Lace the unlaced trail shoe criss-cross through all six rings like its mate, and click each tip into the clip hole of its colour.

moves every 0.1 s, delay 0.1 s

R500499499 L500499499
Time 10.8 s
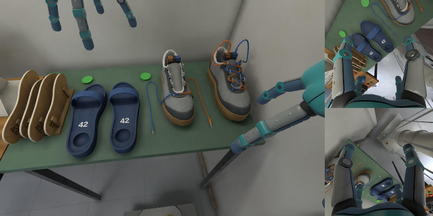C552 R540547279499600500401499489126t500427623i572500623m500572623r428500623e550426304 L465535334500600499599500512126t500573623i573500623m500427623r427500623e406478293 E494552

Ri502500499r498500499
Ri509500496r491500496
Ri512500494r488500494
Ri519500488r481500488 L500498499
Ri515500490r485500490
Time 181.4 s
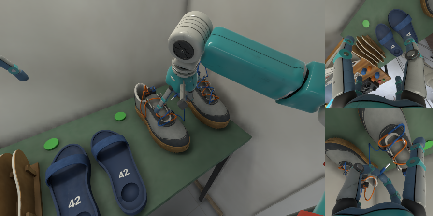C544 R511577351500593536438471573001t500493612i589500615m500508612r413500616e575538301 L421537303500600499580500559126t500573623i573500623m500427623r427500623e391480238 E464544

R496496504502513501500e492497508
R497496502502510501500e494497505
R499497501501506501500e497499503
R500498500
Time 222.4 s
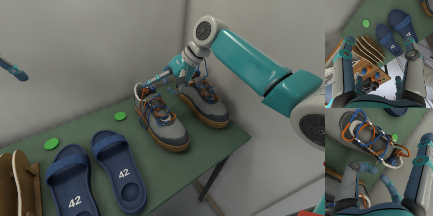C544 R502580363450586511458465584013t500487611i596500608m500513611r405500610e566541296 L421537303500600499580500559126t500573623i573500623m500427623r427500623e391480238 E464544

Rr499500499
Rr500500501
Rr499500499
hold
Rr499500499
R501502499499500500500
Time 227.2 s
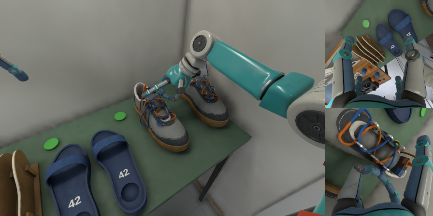C544 R499588362445583506453464581000t500495612i592500612m500506612r412500615e565541296 L421537303500600499580500559126t500573623i573500623m500427623r427500623e391480238 E464544

R501499499501501500500i494500504
hold
Ri494500504r501500500
Ri494500503r501500501
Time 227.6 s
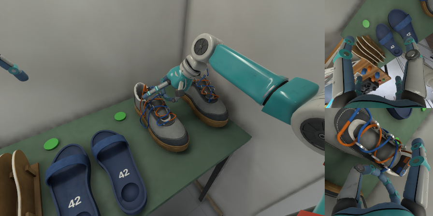C544 R500588362445583510456461581000t500495612i585500617m500506612r412500616e565542294 L421537303500600499580500559126t500573623i573500623m500427623r427500623e391480238 E464544

Rr502500501
Rr503500502
Rr502500501
Rr502500501
hold
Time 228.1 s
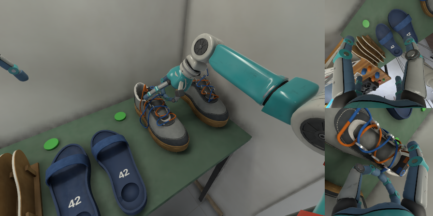C544 R500588362445583510456461581000t500495612i579500620m500506612r416500618e565542294 L421537303500600499580500559126t500573623i573500623m500427623r427500623e391480238 E464544

R502499501501502501500r503500501
R505500504502506504500
R507501506503508505500r503500502
R508501507504509506500
R506497505503507506500
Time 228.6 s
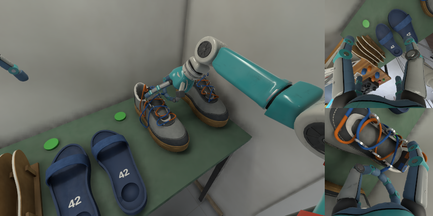C544 R501589364443580516464457583000t500495612i579500620m500506612r419500619e566543291 L421537303500600499580500559126t500573623i573500623m500427623r427500623e391480238 E464544

R502490501500504505500
R499486498498501502500
R497487495497498499500
R495487494497496497500
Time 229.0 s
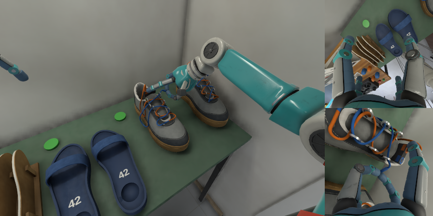C544 R502586365439576521472455585000t500495612i579500620m500506612r420500620e567543289 L421537303500600499580500559126t500573623i573500623m500427623r427500623e391480238 E464544

R495488494497496497500
R495487494498495495500
R494486494501493493500
R493485496502490490500
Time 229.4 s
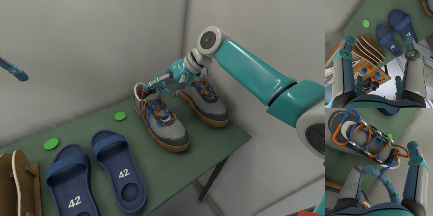C544 R500581362442580514465460584000t500495612i579500620m500506612r420500620e566542292 L421537303500600499580500559126t500573623i573500623m500427623r427500623e391480238 E464544

R493486497502488488500
R494487499503487487500
R494487499503486486500
R494487500503486486500
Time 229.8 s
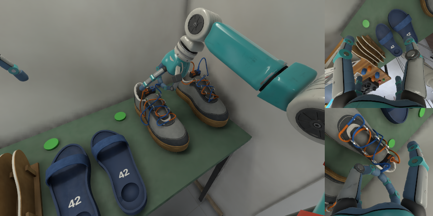C544 R497576361454588508445464575000t500495612i579500620m500506612r420500620e565539300 L421537303500600499580500559126t500573623i573500623m500427623r427500623e391480238 E464544

R495487501503487486500
R496490501502490489500
R498494500501495495500
hold
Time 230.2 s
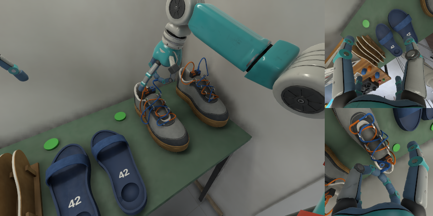C544 R495571362471596505426474562000t500495612i579500620m500506612r420500620e561534309 L421537303500600499580500559126t500573623i573500623m500427623r427500623e391480238 E464544

hold
R501499499
hold
hold
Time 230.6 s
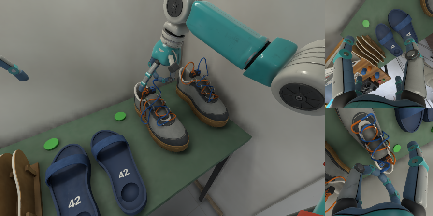C544 R495571362472596505425475561000t500495612i579500620m500506612r420500620e561534309 L421537303500600499580500559126t500573623i573500623m500427623r427500623e391480238 E464544

hold
R499498501502492499500
R497498502504485497500
R496498503504482496500
R496498503504482497500
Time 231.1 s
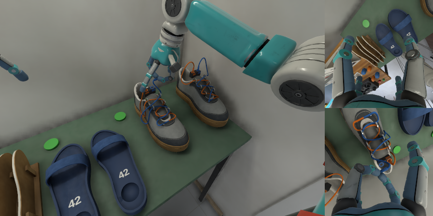C544 R494571362473596505418475552000t500495612i579500620m500506612r420500620e560533311 L421537303500600499580500559126t500573623i573500623m500427623r427500623e391480238 E464544

R496497502504482497500
R496497502504482496500
R496498502504483496500
R496499502504483497500
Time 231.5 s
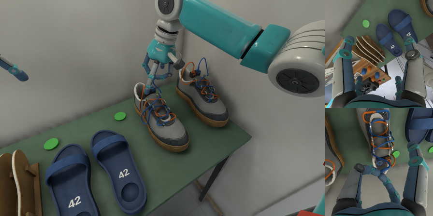C544 R492570364477597503406477526000t500495612i579500620m500506612r420500620e559529316 L421537303500600499580500559126t500573623i573500623m500427623r427500623e391480238 E464544

R496499502504482497500
R496498502504482497500
R495498502504482497500
R495499501504482496500
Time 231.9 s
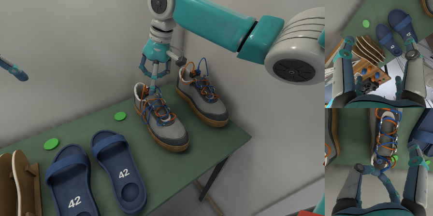C544 R490571365481598504402481499000t500495612i579500620m500506612r420500620e558526320 L421537303500600499580500559126t500573623i573500623m500427623r427500623e391480238 E464544

R496499501504482496500
R496499501504483497500
R496498501504483497500
R496499501504482496500
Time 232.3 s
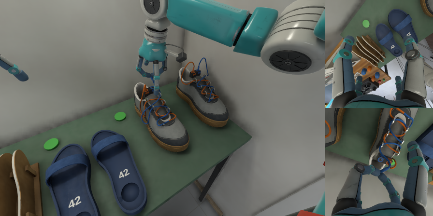C544 R488571366485599505405487472000t500495612i579500620m500506612r420500620e556523323 L421537303500600499580500559126t500573623i573500623m500427623r427500623e391480238 E464544

R495499501505482497500
R495500501504482497500
R496499501504482496500
R496499500504482496500
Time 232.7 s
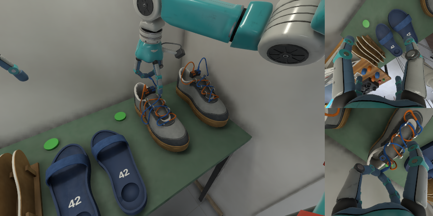C544 R486571366489599508415495447000t500495612i579500620m500506612r420500620e555520325 L421537303500600499580500559126t500573623i573500623m500427623r427500623e391480238 E464544

R495500500504483497500
R494500501504484497500
R492503503501490497500
R488507505497496497500
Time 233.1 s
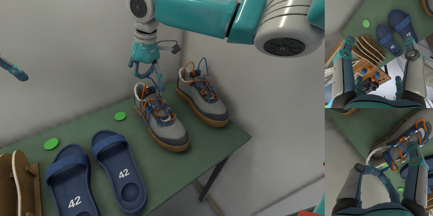C544 R484572367492599511432503427000t500495612i579500620m500506612r420500620e552518327 L421537303500600499580500559126t500573623i573500623m500427623r427500623e391480238 E464544

R487512506496500497500
R489514505496500497500
R493515503496500497500
R496516502496500498500
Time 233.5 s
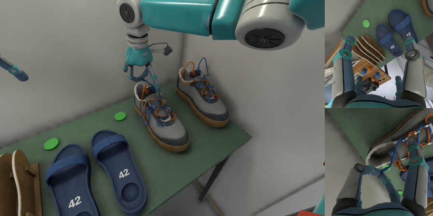C544 R479577370497600506435502424000t500495612i579500620m500506612r420500620e542514328 L421537303500600499580500559126t500573623i573500623m500427623r427500623e391480237 E464544

R498516500496500498500
R499515499496501497500t500504497m500495497r499500499
R499508499t500501499m500498499r499500500
R500502499t500499500m500501500r500500501
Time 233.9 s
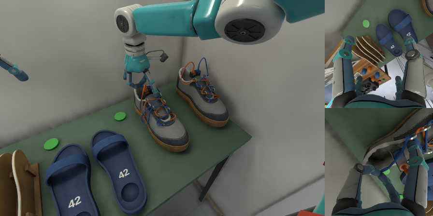C544 R478584370501600499434500424000t500495612i579500620m500506612r420500620e532511326 L421537303500600499580500559126t500573623i573500623m500427623r427500623e391480238 E464544

Rt500497500m500502500
Rt500496500m500504500r501500500
Rt500492500i508500496m500508500r495500497
Ri512500492m500507499r488500492
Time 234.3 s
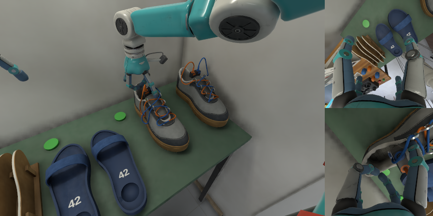C544 R478585370501600499434500425002t500492612i579500620m500508612r420500621e530511326 L421537303500600499580500559126t500573623i573500623m500427623r427500623e391480238 E464544

Ri513500491
Ri510500493
R501498499t500500499i505500496r496500497
R501497499500499500500i504500497r496500497
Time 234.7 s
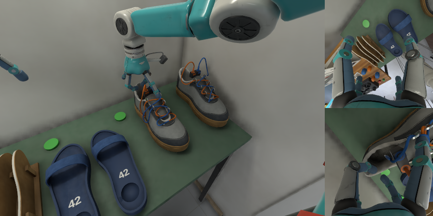C544 R478585370501600499434500425015t500486612i592500612m500514611r410500614e530511326 L421537303500600499580500559126t500573623i573500623m500427623r427500623e391480237 E464544

R504495500500496501500r496500497
R508492500501493501500r497500497
R510490499501492501500r497500497
R509489499501493500500
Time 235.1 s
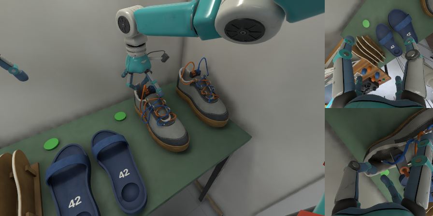C544 R479584370500600499438500421015t500486611i596500608m500515611r406500611e534512327 L421537303500600499580500559126t500573623i573500623m500427623r427500623e391480238 E464544

R505493499501495500500
R502497499
hold
R501498499
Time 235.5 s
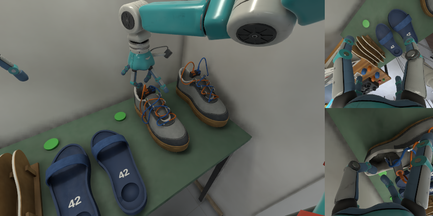C544 R481581370500600501445501417015t500486611i596500608m500515611r404500609e539513328 L421537303500600499580500559126t500573623i573500623m500427623r427500623e391480238 E464544

hold
hold
hold
hold
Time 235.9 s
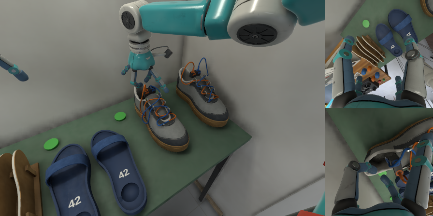C544 R482581370500600501444501417015t500486611i596500608m500515611r404500608e539513328 L421537303500600499580500559126t500573623i573500623m500427623r427500623e391480238 E464544

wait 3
R500492499499508499500
R501488499497515498500
R502492498497517497500
R504501496497518497500
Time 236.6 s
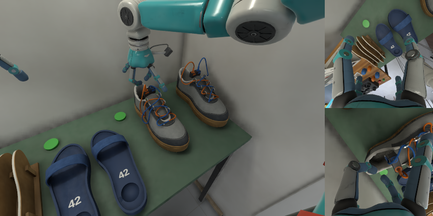C544 R482579370501600499436500424015t500486611i596500608m500515611r404500608e538512328 L421537303500600499580500559126t500573623i573500623m500427623r427500623e391480238 E464544

R504507495497516497500
R503511496498513498500
R503513496499508499500
R503514496
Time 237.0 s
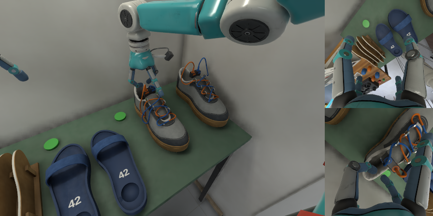C544 R483582368505600494419500441015t500486611i596500608m500515611r404500608e535512327 L421537303500600499580500559126t500573623i573500623m500427623r427500623e391480238 E464544

R504514495
R504512495
R504507494
R504503494
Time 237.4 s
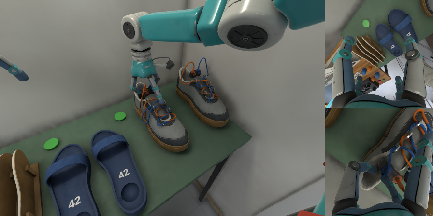C544 R484588367505600493418500443015t500486611i596500608m500515611r404500608e535514325 L421537303500600499580500559126t500573623i573500623m500427623r427500623e391480238 E464544

hold
hold
hold
Rt500505500m500495500
hold
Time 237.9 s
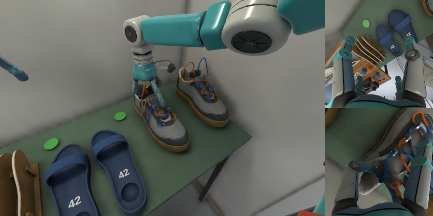C544 R485589365505600493418500443015t500486611i596500608m500515611r404500608e536516325 L421537303500600499580500559126t500573623i573500623m500427623r427500623e391480238 E464544

Rm500495500
Rt500505500m500495500
Rm500495500
Rt500505500m500495500
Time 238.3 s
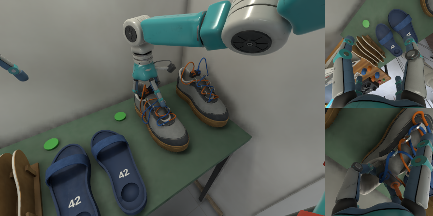C544 R485589365505600493418500443004t500492611i596500608m500509611r404500608e536516325 L421537303500600499580500559126t500573623i573500623m500427623r427500623e391480238 E464544

Rt500502500
Rt500505496i499500501m500492494r502500502
Rt500510492i496500503m500485487r504500504
Rt500513489i494500505m500481482r505500504
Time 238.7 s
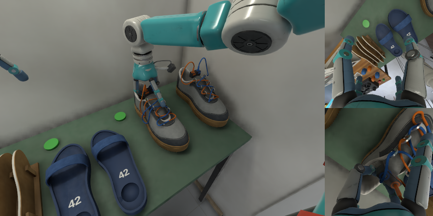C544 R485589365505600493418500443000t500496611i596500609m500505611r404500609e536516325 L421537303500600499580500559126t500573623i573500623m500427623r427500623e391480238 E464544

R500497499r505500504
R500495500i495500504r505500504
R500493500i495500504r505500504
R500492500i494500504r506500504
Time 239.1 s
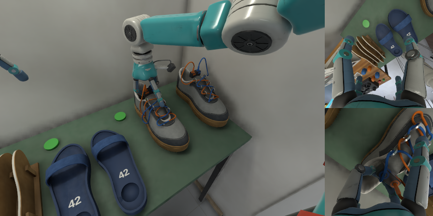C544 R485589365505600493418500443000t500497610i590500613m500504610r410500613e537515325 L421537303500600499580500559126t500573623i573500623m500427623r427500623e391480238 E464544

R501489500i494500504r506500504
R500482500
R500476500501499501500i496500502r505500503
R501472499503497502500i497500502
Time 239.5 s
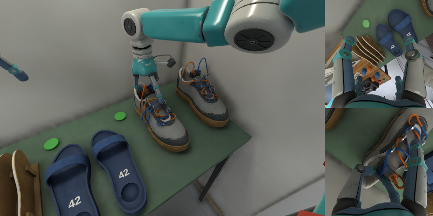C544 R485584366505600493418500443000t500497610i584500618m500504610r416500618e538515326 L421537303500600499580500559126t500573623i573500623m500427623r427500623e391480238 E464544

R504472498504496503500i497500502
R505472497505496503500i497500502r502500501
R504478496503497502500i499500500r502500501
R502488497501498501500t500510491i499500500m500484485r503500501
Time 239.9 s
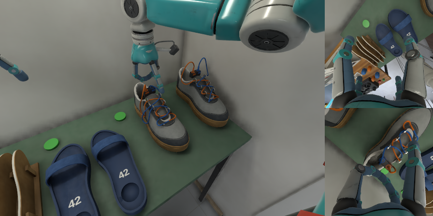C544 R486573366501600499421500439000t500497610i581500620m500504610r420500620e546516328 L421537303500600499580500559126t500573623i573500623m500427623r427500623e391480238 E464544

Rt500506495i496500502m500489491r506500503
Rt500501498i494500503m500496496r506500503
Rt500499499i497500501m500499498r503500501
Rt500499499i502500498m500499498r497500498
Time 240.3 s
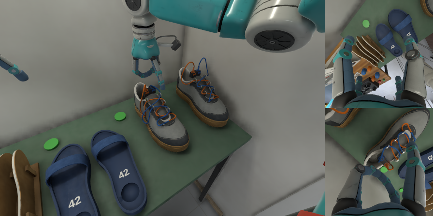C544 R486570365500600500422500438000t500496610i577500622m500505611r425500622e548516328 L421537303500600499580500559126t500573623i573500623m500427623r427500623e391480237 E464544

Ri506500496r493500496
Ri508500496m500499499r491500495
Ri507500497r492500496
Ri505500497
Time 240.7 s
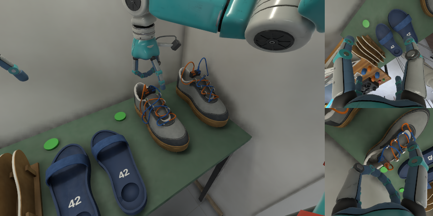C544 R486570365500600500422500437000t500495610i580500619m500506610r420500620e548516328 L421537303500600499580500559126t500573623i573500623m500427623r427500623e391480238 E464544

Rr497500498
R496499501501497501500t500499500i502500498m500500499r498500498
R487501504502491501500t500495501i506500496m500504500r494500496
R481505505502487501500t500491501i508500494m500509501r491500494
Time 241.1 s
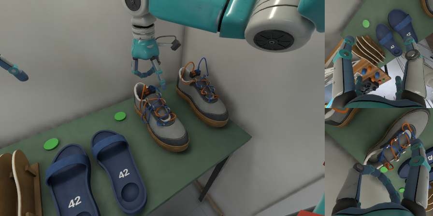C544 R485570366500600500423500436000t500494610i585500617m500506610r415500617e548516328 L421537303500600499580500559126t500573623i573500623m500427623r427500623e391480238 E464544

R479509503501486501500t500491501i508500494m500510501r492500494
R481512499501487501500i506500495m500507501r494500495
R485513496502488501500i504500497m500503501
R490509495502491500500
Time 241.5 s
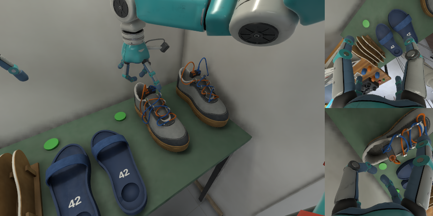C544 R477574367498600502437500422016t500485611i593500611m500515611r407500611e539513328 L421537303500600499580500559126t500573623i573500623m500427623r427500623e391480237 E464544

R496503497501495500500t500501500i502500499r497500497
hold
Rm500499500
Rr498500498
